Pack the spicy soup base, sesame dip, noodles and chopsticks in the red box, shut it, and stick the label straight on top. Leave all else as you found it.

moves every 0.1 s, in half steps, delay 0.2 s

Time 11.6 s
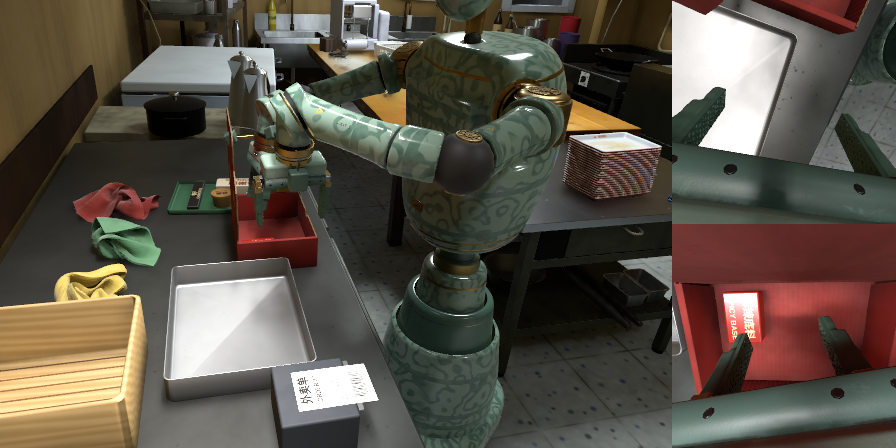C527 R460633531480597490455500589067e481594608 L486615471496599513595500531110e549568434

R477510629501454499500
R475510629501454499506
R461510617500450500500
R443514601500446500500e528494548
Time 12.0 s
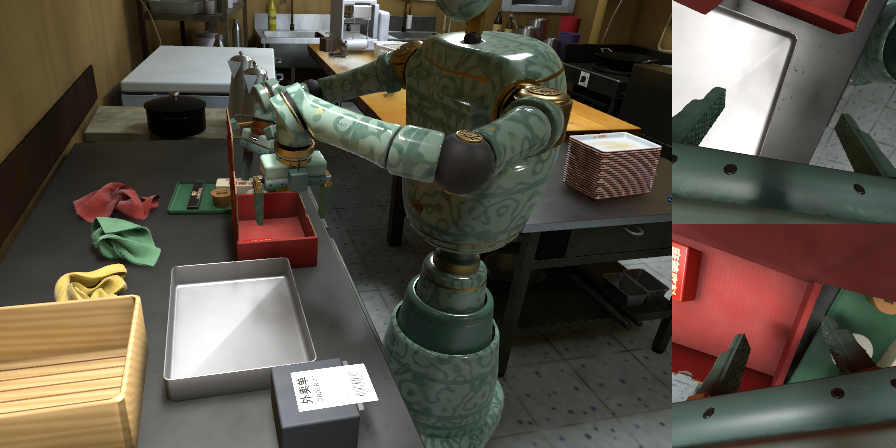C527 R457633559485597483427501569072e488596636 L486615471496599513595500531110e549568434

R417520557500446500500
R397524518500446500500
R404522490500458503500
R426518481500472503500
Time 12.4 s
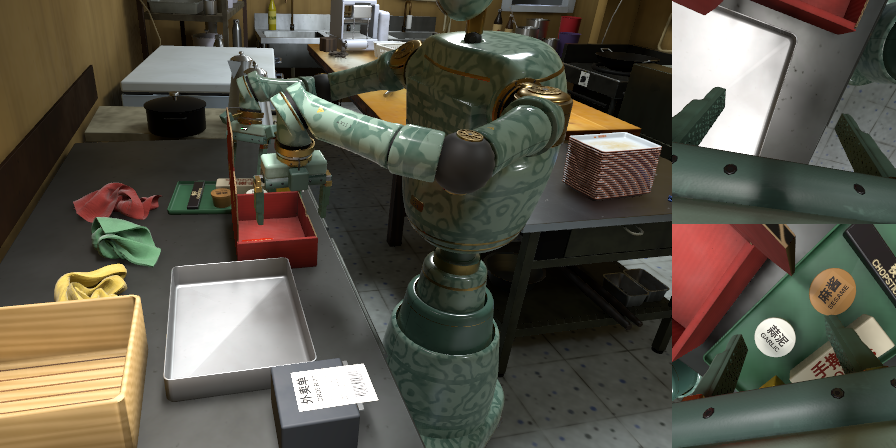C527 R445635580492597477406501535078e493595647 L486615471495599513595500531110e549568434

R458510487501486501500
hold
hold
R494504500500500503500
